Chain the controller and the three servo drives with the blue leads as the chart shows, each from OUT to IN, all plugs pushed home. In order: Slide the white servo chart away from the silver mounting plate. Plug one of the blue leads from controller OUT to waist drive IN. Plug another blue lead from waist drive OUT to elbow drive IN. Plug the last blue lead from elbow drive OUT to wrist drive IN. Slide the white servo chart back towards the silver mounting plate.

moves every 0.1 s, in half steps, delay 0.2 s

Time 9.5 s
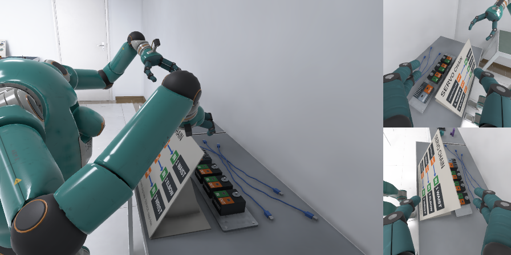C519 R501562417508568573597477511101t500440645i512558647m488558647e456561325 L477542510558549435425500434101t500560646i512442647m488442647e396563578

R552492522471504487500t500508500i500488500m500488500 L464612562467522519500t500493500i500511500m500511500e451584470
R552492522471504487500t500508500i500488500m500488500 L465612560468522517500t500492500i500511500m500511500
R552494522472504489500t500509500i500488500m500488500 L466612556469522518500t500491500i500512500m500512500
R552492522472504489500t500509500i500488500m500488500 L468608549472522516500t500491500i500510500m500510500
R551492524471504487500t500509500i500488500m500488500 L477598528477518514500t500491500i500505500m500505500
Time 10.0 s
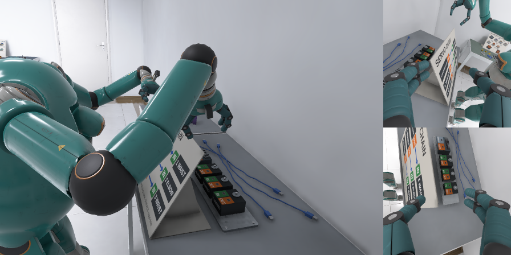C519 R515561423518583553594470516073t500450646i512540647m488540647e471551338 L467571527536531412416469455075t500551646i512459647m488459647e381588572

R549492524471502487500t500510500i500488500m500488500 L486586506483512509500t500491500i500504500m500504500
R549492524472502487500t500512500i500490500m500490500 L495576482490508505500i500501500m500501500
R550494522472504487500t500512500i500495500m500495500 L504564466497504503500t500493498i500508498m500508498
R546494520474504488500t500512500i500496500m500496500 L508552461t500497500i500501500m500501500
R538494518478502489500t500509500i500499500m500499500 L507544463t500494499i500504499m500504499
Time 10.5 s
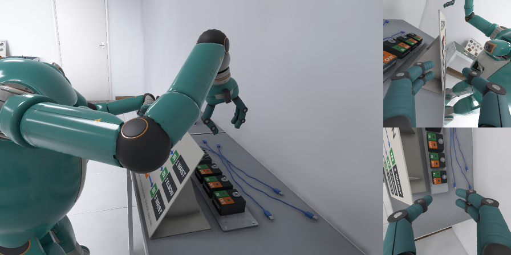C519 R529559428528592529591465522041t500464646i512523647m488523647e482543355 L462596532521515403415454475053t500538646i512468647m488468647e380599564

R528496513483502493500t500507498i500492498m500492498 L504532472t500498501i500497501m500497501
R517498507489502495500t500503500i500499500m500499500 L503520482t500498500i500498500m500498500
R508500502t500505499i500496499m500496499 L502508492
Rt500513496i500492497m500492497
R500500500t500501500i500501500m500501500
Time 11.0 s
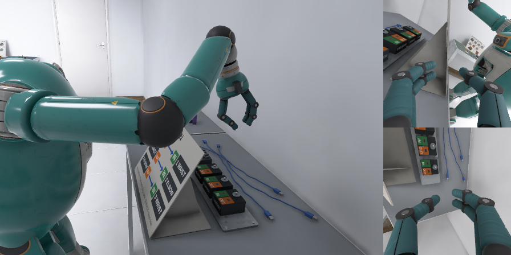C519 R538558432535593511589463527021t500478645i512516646m488516646e486538367 L463607524520516403415453475045t500532646i512470647m488470647e380604560

Ri500504501m500504501
hold
hold
Rt500499501i500502501m500502501
hold
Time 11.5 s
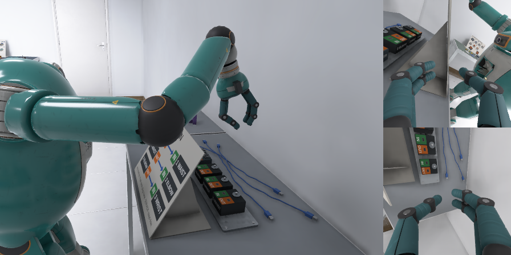C519 R539558432536593511589463527020t500481645i512517646m488517646e486537367 L464607524520516403415453475045t500532645i512469646m488469646e380604560

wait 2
L501502490
L502504480
L505506464
L507508450
L507510444498500499500
L506508445
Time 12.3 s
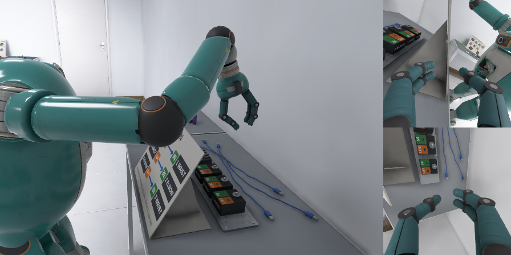C519 R539558432536593511589463527022t500480646i512519647m488519647e486538367 L464607520520516403415453475045t500532645i512469646m488469646e380605558

L505506458
L504504474
L502502488
hold
hold
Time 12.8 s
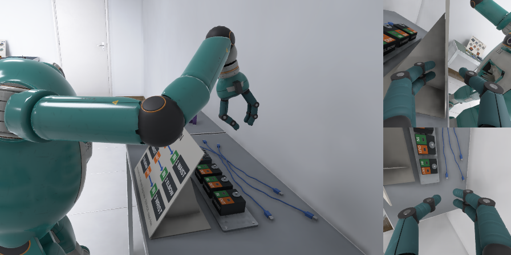C519 R539558432536593511589463527022t500480646i512519647m488519647e486538367 L466609508520515403415453475045t500532645i512469646m488469646e381609554

L500500500
Lt500496500i500504500m500504500
Lt500495500i500505500m500505500
Lt500495500
Lt500495500i500505500m500505500
Lt500495500i500504500m500504500
Lt500495500i500504500m500504500
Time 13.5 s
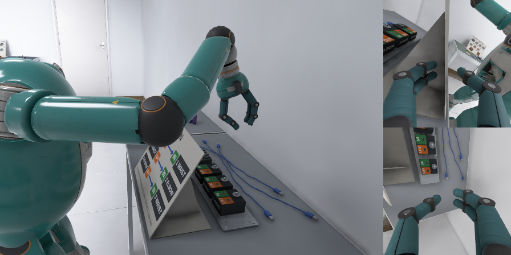C519 R539558432536593511589462527022t500480646i512519647m488519647e486538367 L466610507520515403415453475037t500527645i512473646m488473646e380609554

Lt500495500i500504500m500504500
Lt500495500i500504500m500504500
Lt500495500i500504500m500504500
Lt500495500i500504500m500504500
Lt500495500i500504500m500504500
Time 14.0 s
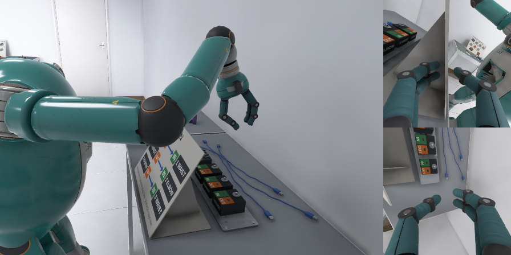C519 R539558432536593511589463527022t500480646i512519647m488519647e486538367 L466610507520515403415453475024t500520645i512479646m488479646e380609554

Lt500495500i500504500m500504500
Lt500495500i500504500m500504500
Lt500495500i500504500m500504500
Lt500495500i500504500m500504500
Lt500495500i500504500m500504500
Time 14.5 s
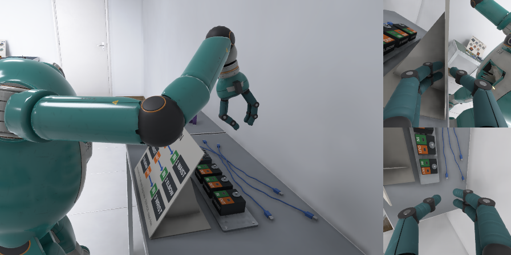C519 R539558432536593511589462527022t500480646i512519647m488519647e486538367 L466610507520515403415453475011t500513645i512485646m488485646e380609554

Lt500496500i500504500m500504500
Lt500497500i500505500m500505500
Lt500501500i500500501m500505500
Lt500496498i500503499m500502499
Lt500488494i500508496m500507496
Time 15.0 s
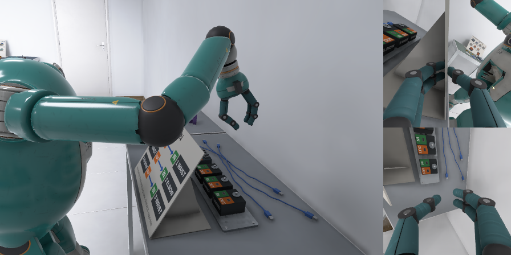C519 R539558432536593511589462527022t500480646i512519647m488519647e486538367 L466610507520515403415453475001t500508646i512490647m488490647e380609554

Lt500481490i500513493m500511494
Lt500481489i500514493m500513493
Lt500482490m500513494
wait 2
L502500492
L506500481
L511500464
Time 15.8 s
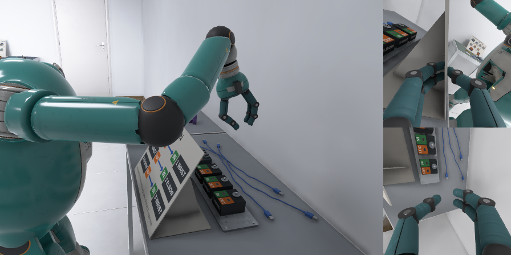C519 R539558432536593511589462527022t500480646i512519647m488519647e486538367 L466610507520515403415453475000t500505645i512491646m488491646e380609554

L516500448
L519500431
L523500419
L525500411
L528498408
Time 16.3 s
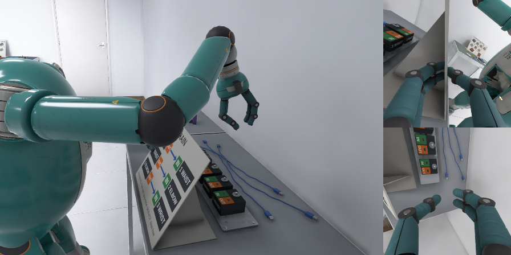C519 R539558432536593511589463527022t500480646i512519647m488519647e486538367 L470610494520515403415453475000t500505645i512491646m488491646e383611550

L528498408
L528498408
L526498410
L526500410501500498500
L526500410
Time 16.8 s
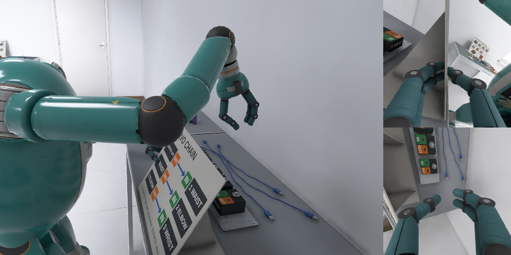C519 R539558432536593511589463527022t500480646i512519647m488519647e486538367 L477610470520515403415453475000t500505645i512491646m488491646e393615541

L526498408
L528498408
L528500410e540500445
L526500410e538498443
L526498410e540496443
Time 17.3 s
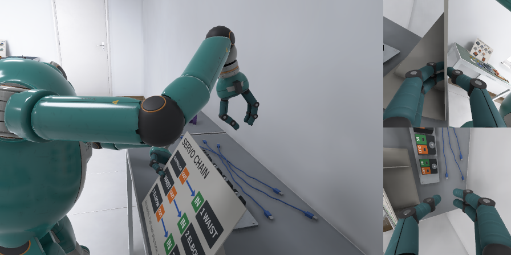C519 R539558432536593511589462527022t500480646i512519647m488519647e486537367 L485610445519515403415453476000t500505645i512491646m488491646e404616528

L526500410e541492441
L528500410e540488439
L528496410e540482437
L526500408502500499500e538478436
L528500410e537476434
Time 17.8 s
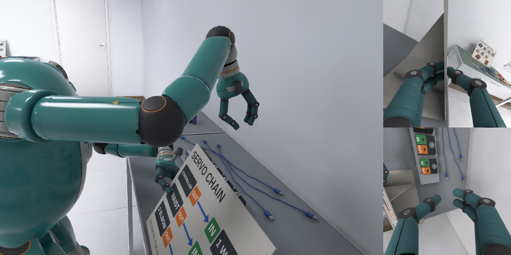C519 R539558432536593511589462527022t500480646i512519647m488519647e486538367 L492610421519515403415453476000t500505645i512491646m488491646e414614513

L528500415
L533500426
L539498441
L540500458
L535502473
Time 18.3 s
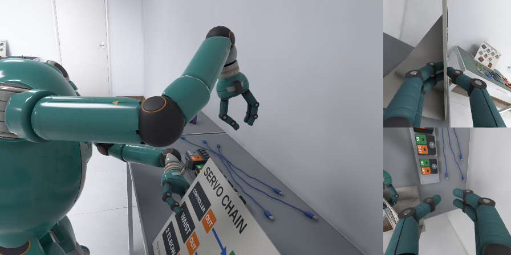C519 R539558432536593511589462527022t500480646i512519647m488519647e486538367 L500610398519516403415453476000t500505645i512491646m488491646e425607495

L528500490
L521498498
hold
L504500501
hold
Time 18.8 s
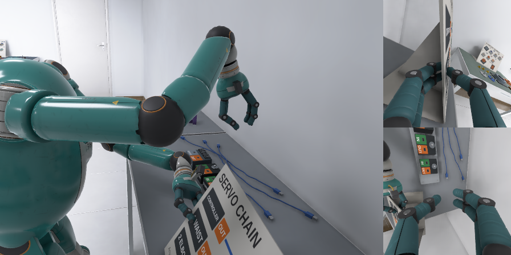C519 R539558432536593511589462527022t500480646i512519647m488519647e486538367 L508609394519516403415453476000t500505645i512491646m488491646e431599487

hold
R500502500 Lt500487494i500511495m500510496
R500504500 Lt500496498i500504499m500504499
R500508500 Lt500501500i500499500m500499500
R500510500 Lt500502500i500498500m500498500
R500512500 L500500506t500503500i500497500m500497500
R500514500 L497498516t500504500i500496500m500496500
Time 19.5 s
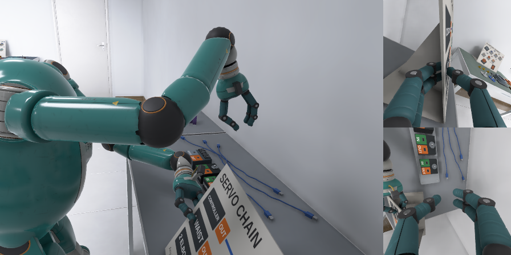C519 R539559432536593511589462527022t500480646i512519647m488519647e486538367 L508609394519516403415453475000t500507645i512490647m488490646e432598487

R500516500 L494496532t500514500i500488500m500487500
R502516501 L490494545500498500500t500516500i500487500m500487500
R502514501 L490490560497496503500t500513500i500491500
R499514502 L492486573491494508500t500507500
R498516499 L498482587482490518500e465534546
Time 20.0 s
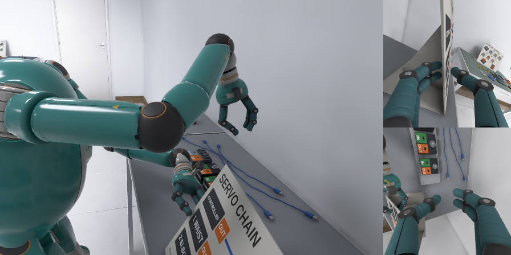C519 R539563432536593511589462527022t500480646i512519647m488519647e486540366 L507609400520516403415453475022t500519645i512479647m488480646e430602493

R500516500 L505478600472484529500i500499500
R500516500 L508476611461480538500
R499516502 L509474620455476545500
R500516500 L506474625452476548500
R500514500 L501474626450478547500
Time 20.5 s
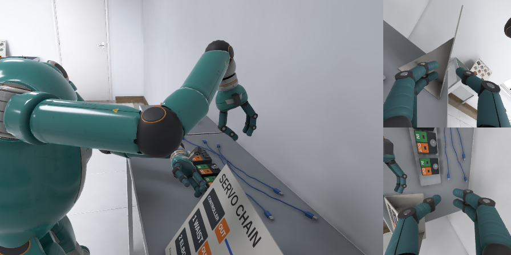C519 R539567432536593511589463527022t500480646i512519647m488519647e486542366 L507603425530502405430432477034t500526645i512475647m488475646e420611506

R501516498 L494476628448480547500
R500514500 L490476627448482547500e434528524
R500514500 L486478627446486546500e435524522
R500514500 L481476624444488548500e435520526
R500518500 L477478623443488549500e434516530
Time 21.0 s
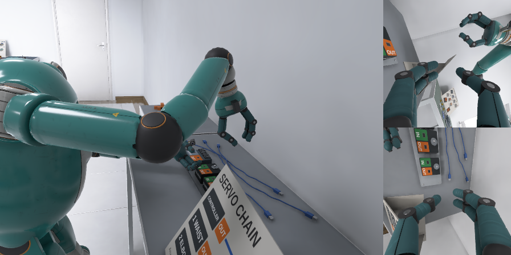C519 R539571432536593511589462527022t500480646i512519647m488519647e485545365 L507596460553479418469405505034t500526645i512475647m488475646e403620515

R500516500 L476478618441490549500
R500514500 L476480612439492548500
R500516500 L478484604437494550500
R500516500 L481486595437494550500
R500516500 L486490586437494548500
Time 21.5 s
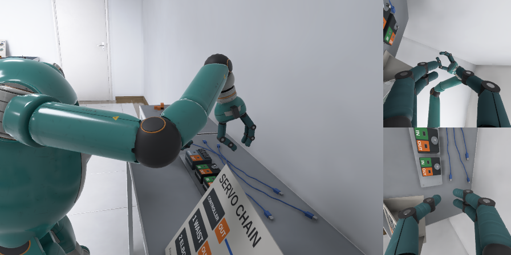C519 R539575432536593511589462527022t500480646i512519647m488519647e485547364 L501590493573468439508416554034t500526645i512475647m488475646e385624524

R500516500 L491496577437496548500
R500516500 L497502570437496550500
R500514500 L503508564437494550500
R499514502 L510512557437492548500
R500516500 L515516553437490548500
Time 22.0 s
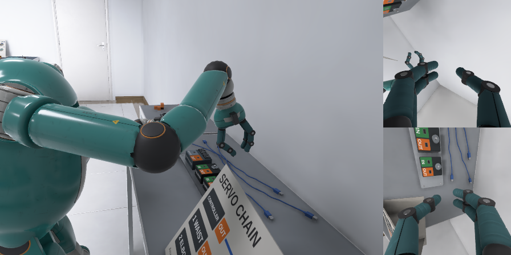C519 R539579432536593511589462527022t500480646i512519647m488519647e485549363 L498588516588475460532469590034t500526645i512475647m488475646e373617544

R500516500 L520522550439486550500
R501516498 L524528545440484551500
R500514500 L527532542442482551500
R500514500 L528534538442478551500
R500514500 L529532534444474552500
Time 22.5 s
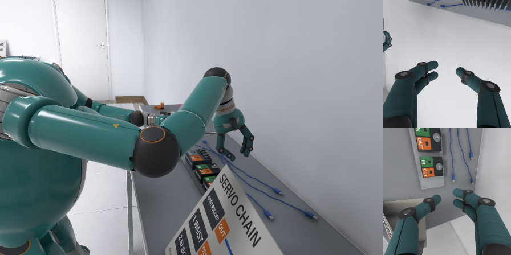C519 R539583432536593511589463527022t500480646i512519647m488519647e484551363 L503593530597499478521536591034t500526645i512475647m488475646e377590571

R500516500 L527532527446472553500
R500516500 L526528525448470553500
R500516500 L521522519453466552500
R500516500 L519514514455462551500
R500516500 L512506510459458552500
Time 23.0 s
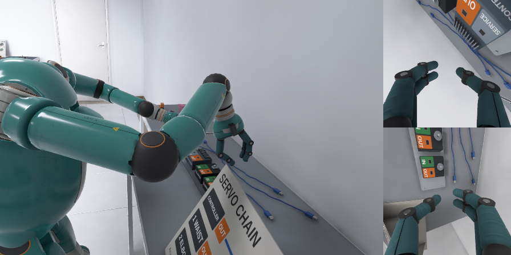C519 R539587432536593511589463527022t500480646i512519647m488519647e484553362 L510602538593536492475577559034t500526645i512475647m488475646e391570578

R500516500 L505496506463454553500
R500514500 L496482501466450555500
R500514500 L488470498471448552500
R500514500 L482460497480452546500
R500512500 L480458496486458540500
